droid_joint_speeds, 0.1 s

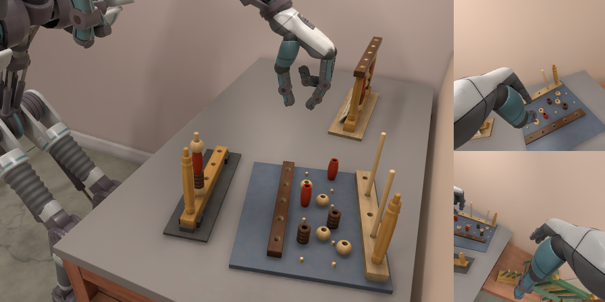R joints 130 64 -50 105 -98 107 -145, 644 -391 512, 0 0 -100, 100 0 0, 119, tips 21 -14 152, 30 130 154, 6 130 155. L joints 133 32 -90 100 67 -80 86, 818 10 269, 2 -17 -98, -97 -22 2, 9, tips 22 -36 153, 24 -77 154, 9 -54 92. Torso joints 376. Base. Camera 1012 -674 627, -38 73 -57, 89 46 0

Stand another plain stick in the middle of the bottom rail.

[-0.01, 0.00, 0.00, -0.01, -0.01, -0.01, -0.01, 0.00, 0.000, 0.000, 0.000, 0.000, 0.000, 0.000, 0.000, 0.000, 0.000, 0.01, -0.21, -0.05, -0.72, 0.10, 0.02, -0.62, 0.91, 0.000, 0.000, 0.000, 0.000, 0.000, 0.000, 0.000, 0.000, 0.000, 0.000, 0.000, 0.000, 0.00]
